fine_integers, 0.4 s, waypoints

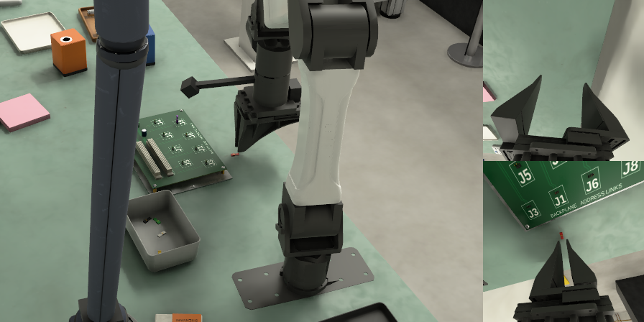R 348 -306 873, 0 -1 -100, 100 -7 0, 12. L 399 297 962, -6 -1 -100, 2 100 -1, 75. Camera -560 86 1640, 71 -31 -63, -34 -94 8
34771,-30585,87253,22868,21389,-131,1179,39865,29672,96229,-356,-30853,94,7500

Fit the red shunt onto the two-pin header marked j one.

34622,-30706,86198,23186,21166,-166,1179,39865,29668,96228,-358,-30852,94,7500
